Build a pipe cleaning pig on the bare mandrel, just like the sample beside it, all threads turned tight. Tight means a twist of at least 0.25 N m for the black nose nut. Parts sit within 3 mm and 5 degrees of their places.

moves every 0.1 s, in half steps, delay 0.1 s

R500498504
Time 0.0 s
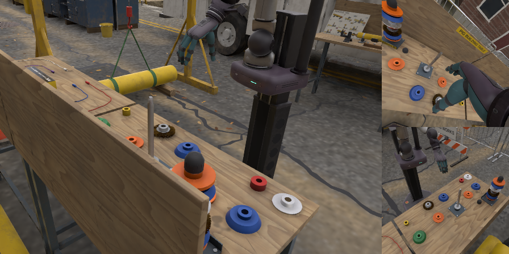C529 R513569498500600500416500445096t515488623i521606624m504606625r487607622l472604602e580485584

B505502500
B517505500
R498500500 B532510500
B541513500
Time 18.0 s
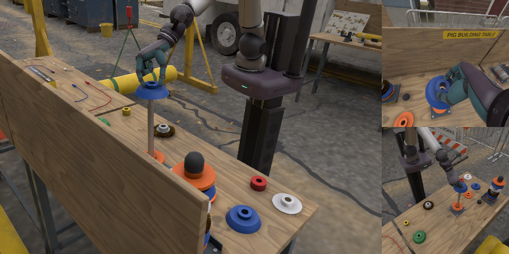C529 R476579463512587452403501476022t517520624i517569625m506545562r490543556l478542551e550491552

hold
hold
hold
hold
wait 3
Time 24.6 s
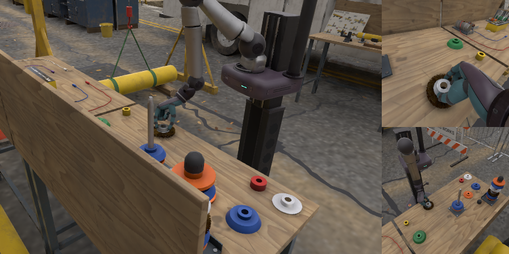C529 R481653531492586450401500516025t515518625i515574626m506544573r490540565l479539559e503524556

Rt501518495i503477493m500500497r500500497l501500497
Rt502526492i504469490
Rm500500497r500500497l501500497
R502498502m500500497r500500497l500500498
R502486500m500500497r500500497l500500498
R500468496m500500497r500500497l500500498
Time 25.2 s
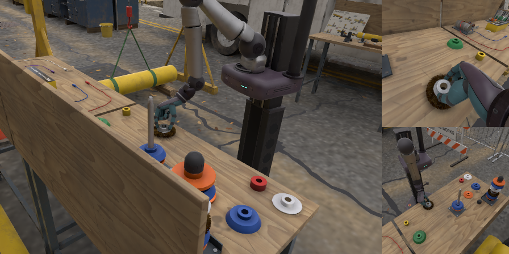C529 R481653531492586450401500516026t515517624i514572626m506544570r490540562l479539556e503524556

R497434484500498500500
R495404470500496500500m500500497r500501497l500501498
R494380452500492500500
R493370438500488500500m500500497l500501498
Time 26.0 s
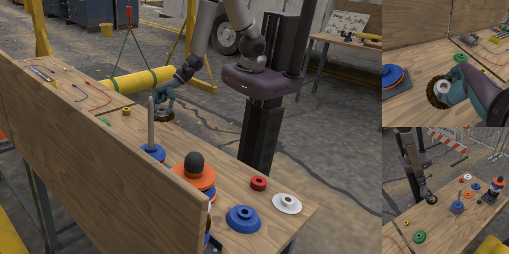C529 R479624517496587450400500508026t515517624i514572626m506545563r490541557l478541551e533496560

R490368417498486500500
R490368415498486502500
R488368415500484502500
R488370413500484500500
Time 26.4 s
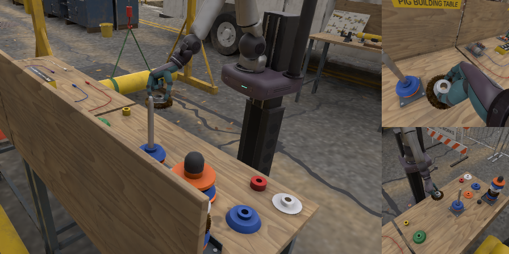C529 R477606505499587450400500502026t515517624i514572626m506545563r490542556l478542551e545490562

R488372409500484500500
R490376405498484500500
R493388396498484500500
R495406386498482500500
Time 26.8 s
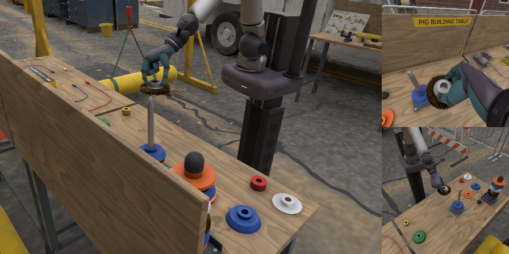C529 R475587491504587450400500493026t515517624i514572626m506545563r490542556l478542551e555488562

R497440380500480500500
R499476380500480502500
R502506404500482502500
R503520434498486500500
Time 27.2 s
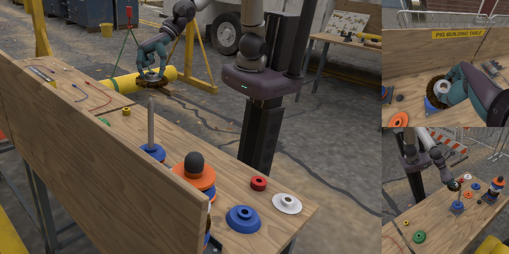C529 R474576470509587451402500482026t515517624i514572626m506545563r490542556l478542551e553490554

R504518466
R501512486498496500500
hold
hold
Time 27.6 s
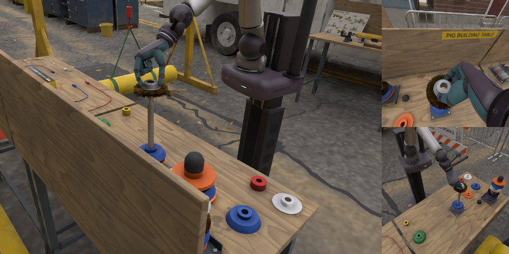C529 R475579463512586451403500477026t515517624i514572626m506545563r490542556l478542551e549492552

hold
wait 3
R500496506
R500496508
hold
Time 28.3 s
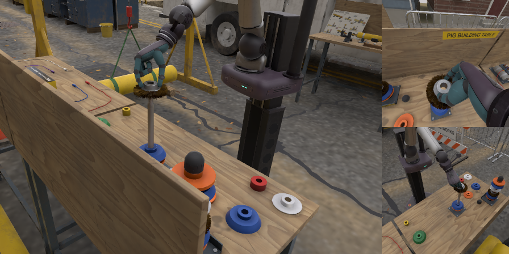C529 R475579463512586451403500477026t515517624i514572626m506545563r490542556l478542551e549492552

hold
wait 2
R502508498
R502522496
R502538496
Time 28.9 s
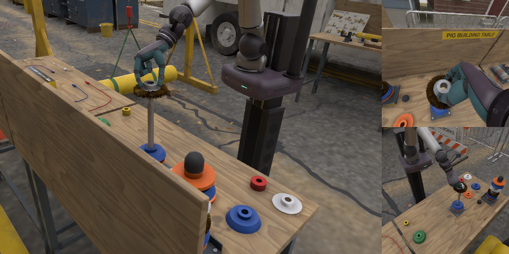C529 R475580463512586451403500477026t515517624i514572626m506545563r490542556l478542551e549492551

R500548498
R500560502
R500574504
R500594504
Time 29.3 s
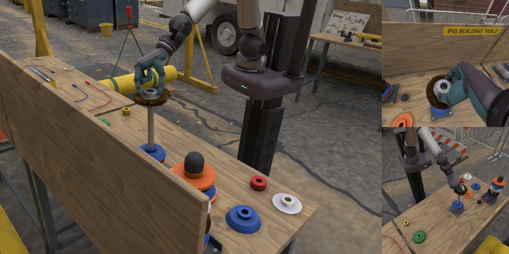C529 R475588462512586451403500477026t515517624i514572626m506545563r490542556l478542551e545494548

R502614504
R502626504
R502632504
R502626504
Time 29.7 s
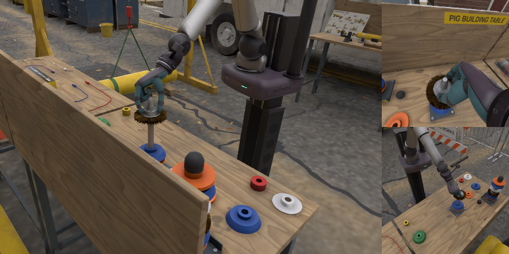C529 R475606462512586451403500477026t515517624i514572626m506545563r490542556l478542551e535501542

R502616504
R502592504
R502568504
R500538504
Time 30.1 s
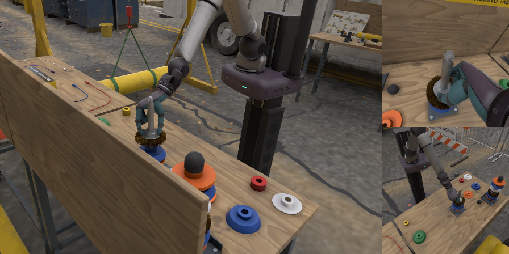C529 R475622462512586451403500477026t515517624i514572626m506545563r490542556l478542551e528508538

R500518504
R500504504
hold
hold
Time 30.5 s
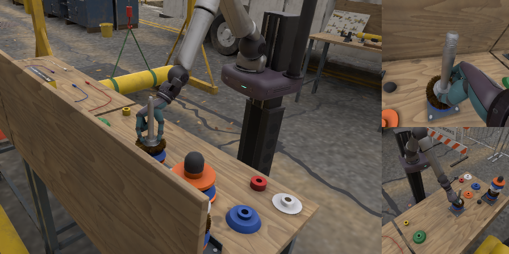C529 R475628462512586451403500477026t515517624i514572626m506545563r490542556l478542551e525511536

Rt502527493i505472491r500501500
R500496508t501517497i503483496m500500503r500500502l500499501
R497490518t500496501i501506501m500499506r500498506l501498505
R497480532500498500500t500482500i500522500m500499510r500498505l501498508
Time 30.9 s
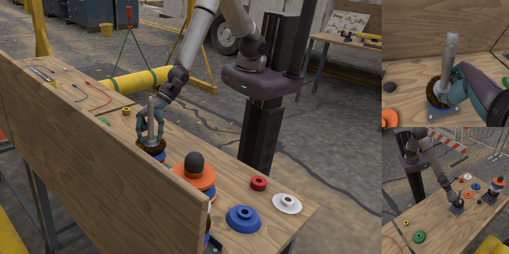C529 R475628462512586451403500477026t515517624i515572626m506545563r490543556l478541551e525511536

R500472556500494500500t500478500i500527500m500499508r500499507
R511468575500490500500i500518499m500500505
R537470580500486500500t500494499r500499503l500500502
R571474571500480500500r500500502
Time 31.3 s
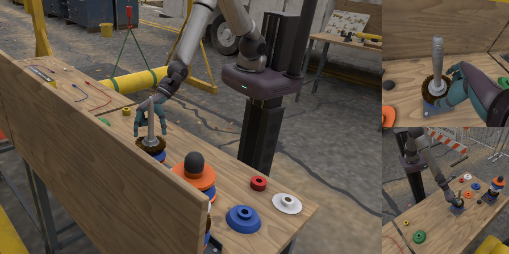C529 R475624471513586451403500474058t515497625i515597626m506543574r490540565l479539559e523507547

R606482549500476498500r500500501
R633488526500474498500i500499500
R646496502500474500500
R651504485500474500500
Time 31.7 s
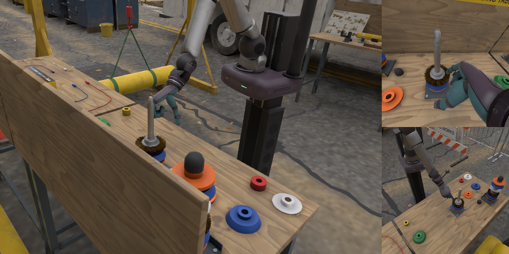C529 R491621478519586453407500463058t515497624i515596626m506543574r490540566l479539560e527501554

R650514469500472500500
R644524456500472500500
R641530446500470500500
R637536440500470500500e524520419
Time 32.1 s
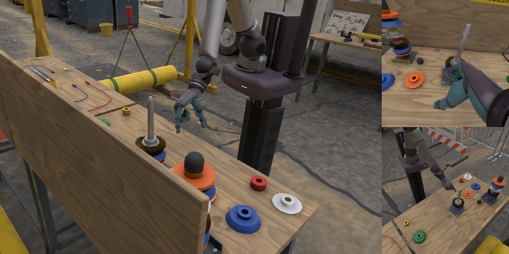C529 R514623473525587457414500449058t515497624i515596626m506543574r490540566l479539560e531501547

R637538438500470498500
R637540438500472500500
R635540438500472500500
R635542438500472500500
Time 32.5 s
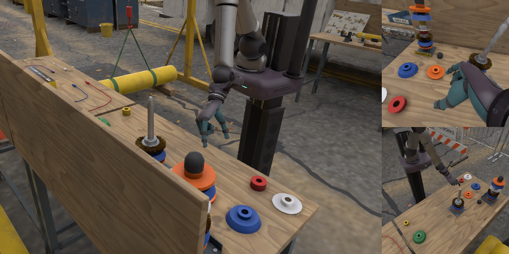C529 R536630463532587461423500436058t515497624i515596626m506543574r490540566l479539560e536506533

R635544438500472500500
R631548440500474500500
R619560445500476500500
R598572454500480500500
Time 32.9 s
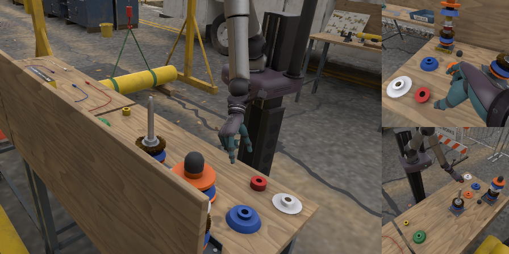C529 R554636455537587466432500427058t515497624i515596626m506543574r490540566l479539560e540511523

R567572471
R539562484
R518542495498496500500
R508524500
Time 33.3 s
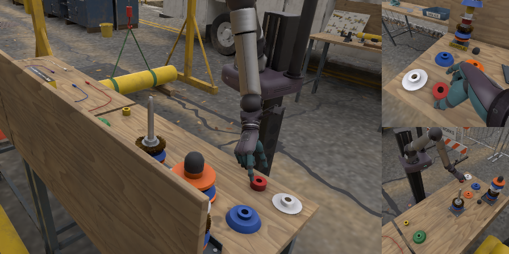C529 R567647448539587470438501421058t515497624i515596626m506543574r490540566l479539560e543521512

hold
R500502502500500500500
hold
hold
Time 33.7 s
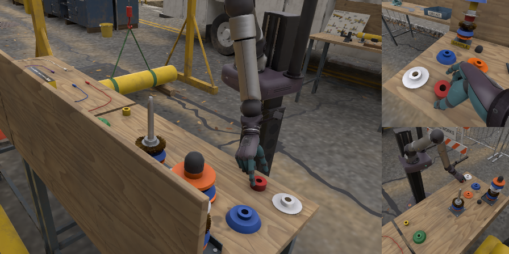C529 R568650448540587470439500421058t515497624i515596626m506543574r490540566l479539560e542524510

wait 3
R500522502t500513500i500489500
R500542502
R500544502t500512500i500490500
R502530502t500511500i500490500
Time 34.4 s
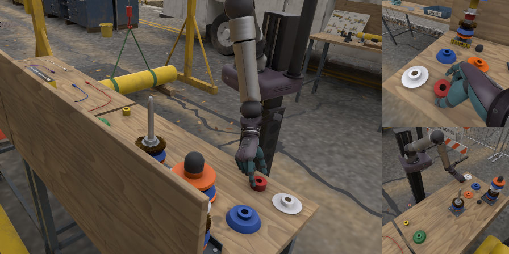C529 R568653448540587470439500421044t515506624i515587626m506543574r490540566l479539560e542526508

Rt500511500i500489500
Rt500501500i500499500
R500500502t501508499i501493499m500500499r500500498l500500498
Rt502519497i502482497m500500497r500500497
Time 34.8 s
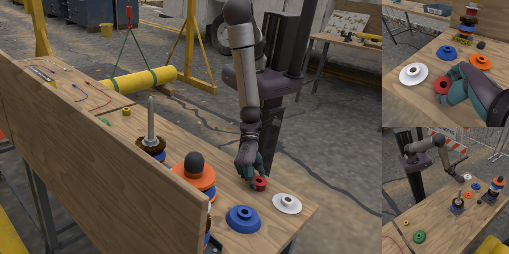C529 R568656448540587470439500421032t515514625i515579626m506543574r490540566l479539560e541530506

Rt502527494i502475494r500500497l501500497
Rm500500497r500500497
Rt502530493i503471493m500500497r500500497l501501497
R500496504m500500497r500500497
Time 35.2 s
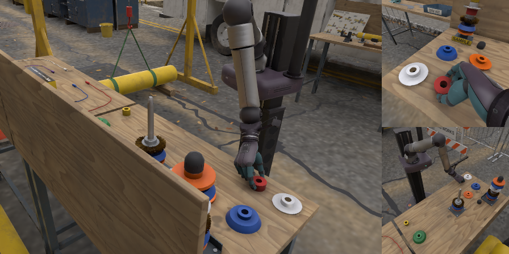C529 R568657448540587470439500421029t515516624i515577625m507544571r490540563l479539557e541530506

R498484504i504472493m500500497r500500497l500500498
R494466504498502500500m500500497r500501497l500500498
R476436505498504500500
R456412510498506500500m500500497r500501498l500501498
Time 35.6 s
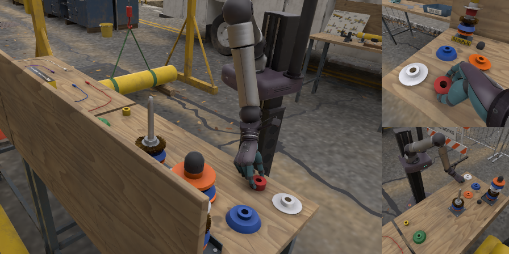C529 R567655448540587470439500421029t515516624i516577625m507544567r490540559l479540554e541529507

R429394515500510500500
R411388518500512500500
R399386520500514500500t503530492m500501499r499501499l500501499
R393388521500516500500
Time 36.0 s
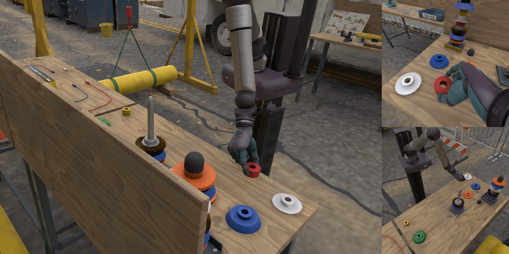C529 R559641449538587468435500424029t515516624i516577626m507544564r490541557l478541552e540516518

R391390523500516500500
R391392523500516500500
R389392523500516500500
R387394521500516500500
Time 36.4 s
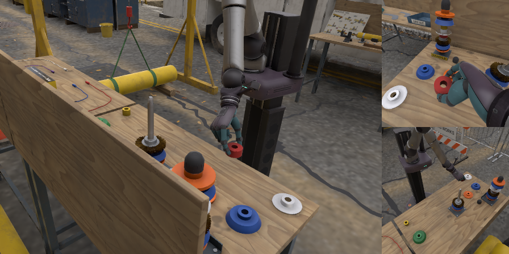C529 R539622452535587464428500430029t515517624i516577626m507545563r490542556l478542551e538501538

R387394521500516500500
R387394523500518500500
R387394523500518500500
R385396523500518500500
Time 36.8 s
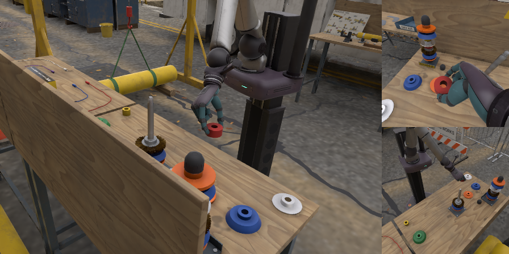C529 R524608455532587462423500436029t515517624i516577626m507545563r490542556l478542551e539496549

R385398523500516500500t503529493i502472493r500501499
R383400525500516500500
R379406525500518500500
R373418526498518500500t503527494i504474494
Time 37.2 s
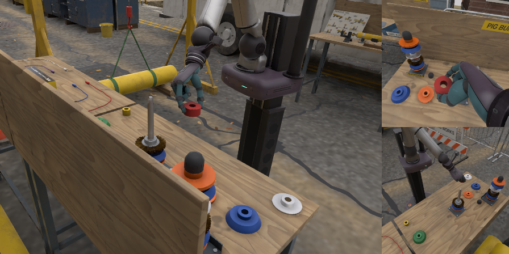C529 R506593457529587459418501443029t515517624i514577625m507545563r490543556l478542551e539493559

R371440528498520502500t503526494i504475494
R373464530500518502500t502525495i503476495
R397486525500516500500t502525494
R425500521500512500500t502526494i503475494
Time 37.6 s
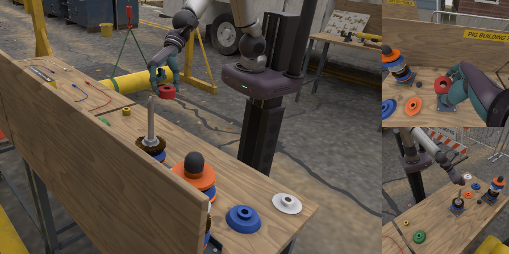C529 R483582461524587456412500453030t515516624i515577625m507545563r490543556l478542551e535494563

R455504514
R476504509t502528493i503473493
Rt502529493i503472493
Ri503471492
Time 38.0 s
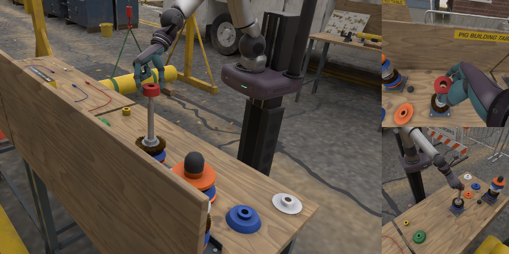C529 R475583463522587455410500456029t515516624i515577625m507545563r490543556l478542551e533495563

hold
Ri504472493
hold
Rt502528493i504474493
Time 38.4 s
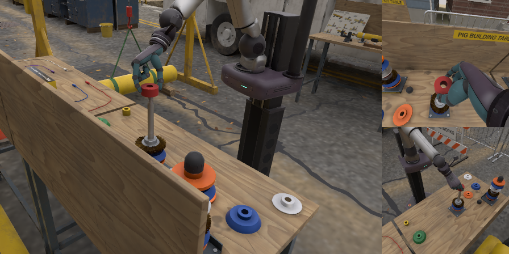C529 R475583463522587455410500457029t515516624i514577625m507545563r490543556l478542551e532496563

R502500504
R504510502t502529493i502472493
R506524502
R506538500
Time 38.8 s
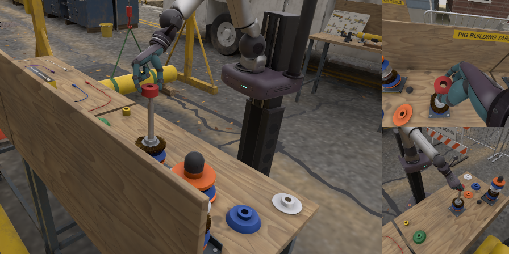C529 R475583463522587455410500457029t515516624i515577625m507545563r490543556l478542551e532496563

R504548502
R502564502
R502580504t502528493i504474493
R502602502
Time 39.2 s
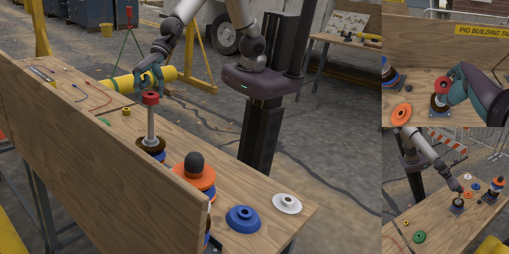C529 R475591463522587455410500457029t515516624i514577625m507545563r490543556l478542551e529498561

R502618502t502527494i504474494
R502624502
R502618504t502529493i504473493
R502596504
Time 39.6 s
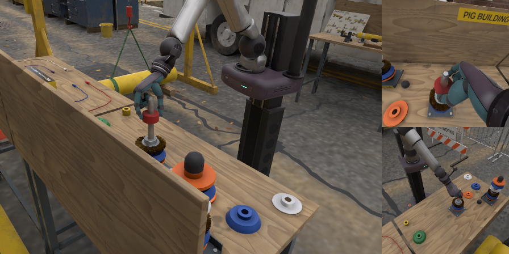C529 R476611463522587455410500456029t514516624i515577625m507545563r490543556l478542551e518507555

R502570504
R502540504t503530493i502471493
hold
hold
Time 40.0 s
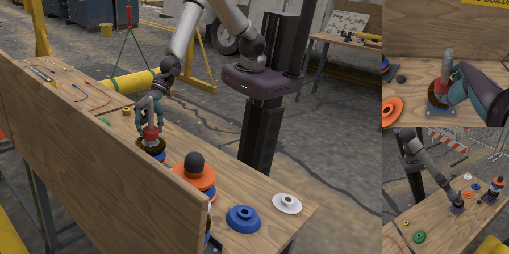C529 R476621463522587455410500457029t514517624i515577625m507545563r490543556l478542551e514512553

hold
R500498502t503527493i505473493
Rt502526494i504474494
Rt501519496i503481496
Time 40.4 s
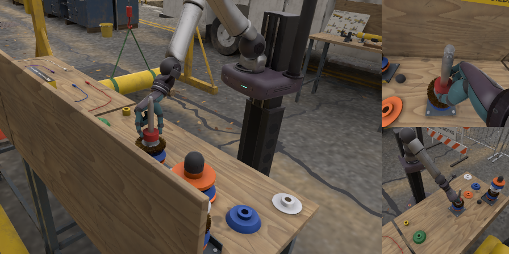C529 R476622463522587455410500457029t515517624i514578625m507545563r490543556l478542551e514512552

Rt500507499i500493499
R500496506t500499500i499501500
R497490514t500497500i499503500
R493482528t500495500i500505500
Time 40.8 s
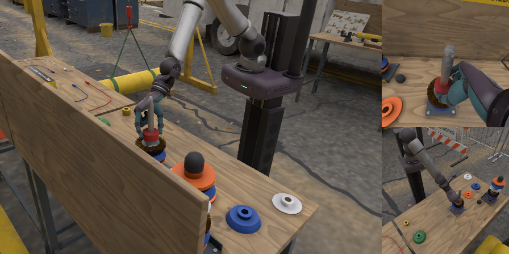C529 R475622463522587455410500457031t514515624i514579625m507545563r490543556l478542551e514512552

R490472554500496500500t501484500i501515500m500499505r500500503l501498502
R493464578500492500500t500487500i501512500m500500506r500499504l500499503
R512464589500486500500t500492500i501506500m500500506r500498507l501498506
R538466584500480500500t500499500m500500506r500499504
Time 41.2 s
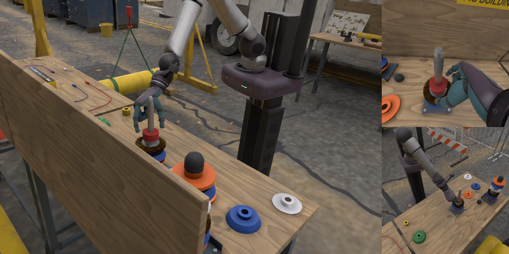C529 R474618471523587456411500455052t515501625i514593625m507544568r490542559l478540554e512510565

R577476559500474500500r500501503l500500503
R609486535500470500500m500500503r500500502l500500502
R632496508498468500500r500500502
R643502488498468500500m500500501
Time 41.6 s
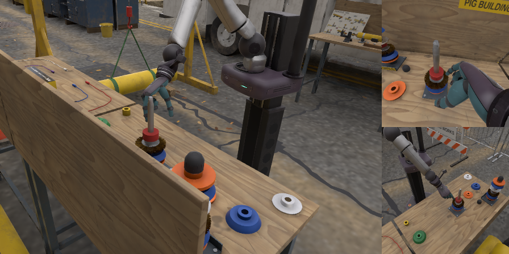C529 R486615480528587459418500443052t515501625i514592626m507544573r490541564l478539558e513508577

R645510470500468500500r500499501l501500501
R644516456500468500500r500499501
R639522444500466500500
R635528436500466500500r500500501
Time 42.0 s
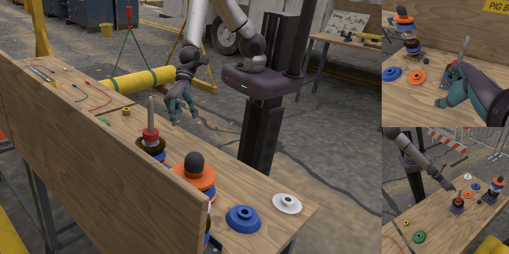C529 R505616477534587463427499431052t515501625i514592626m507544574r490541565l479539559e515507574

R629532430500468498500r500500501
R627536426500468498500
R624538421500468500500
R622538421500468500500
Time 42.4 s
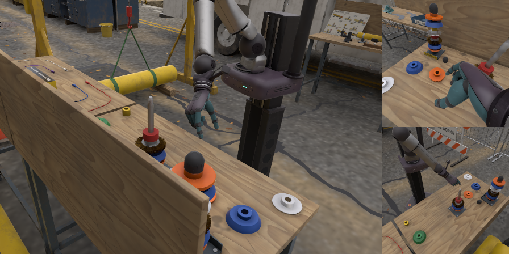C529 R529622465541587471442500418051t515501625i514592626m507544574r490540566l479539559e514510556

R624538421500470500500
R624540421500470500500
R626540421500470500500
R624540423498470500500
